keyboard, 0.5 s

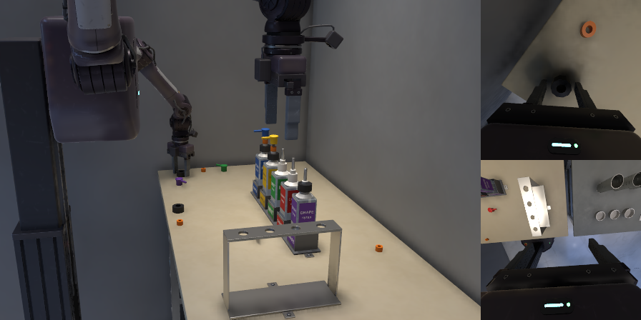R 71 184 810, 0 100 0, 22 0 -98, 110. L -237 617 1832, -1 100 -1, 78 0 -62, 55. Base. Camera 634, 0 29 96, 100 -1 0

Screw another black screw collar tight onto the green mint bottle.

L> f1 i1 x24
